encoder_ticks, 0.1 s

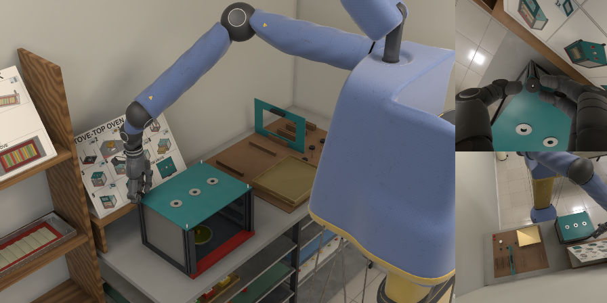R joints 106 -22 -139 69 -41 31 -114, 781 304 226, 0 -1 -100, 53 -85 1, 28, tips 0 -26 158, 15 24 160, -15 24 160. Torso joints 908. Base. Camera -581 1253 1440, 59 -60 -54, -72 -69 -2
3257,1801,469,2837,1579,2406,754,28,0,-26,158,15,24,160,-15,24,160,908,0,0,2048

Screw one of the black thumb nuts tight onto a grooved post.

3249,1808,484,2836,1558,2394,520,28,0,-26,158,15,25,160,-15,25,160,908,0,0,2048
